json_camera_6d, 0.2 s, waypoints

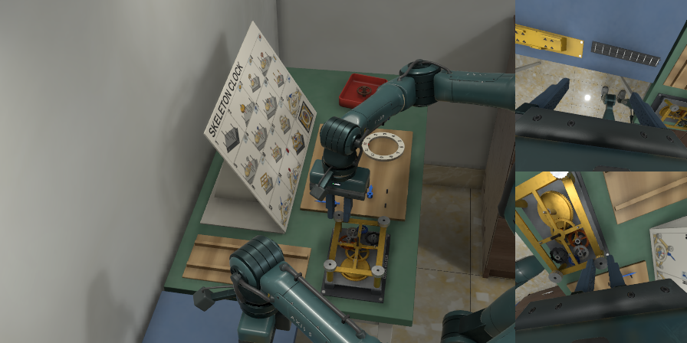R 168 86 1459, 7 73 68, -94 -18 29, 22. L 13 279 1123, 6 73 68, 22 -67 70, 110. Base. Camera 1139, -7 -73 -68
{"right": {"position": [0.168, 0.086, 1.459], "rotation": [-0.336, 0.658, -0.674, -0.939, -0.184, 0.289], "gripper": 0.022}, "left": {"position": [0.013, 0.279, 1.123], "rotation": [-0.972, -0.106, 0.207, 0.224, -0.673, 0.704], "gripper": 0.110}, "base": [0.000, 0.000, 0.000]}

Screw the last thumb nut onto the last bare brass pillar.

{"right": {"position": [0.168, 0.086, 1.459], "rotation": [-0.339, 0.658, -0.673, -0.939, -0.185, 0.291], "gripper": 0.000}, "left": {"position": [0.013, 0.279, 1.123], "rotation": [-0.972, -0.106, 0.207, 0.224, -0.673, 0.705], "gripper": 0.110}, "base": [0.000, 0.000, 0.000]}
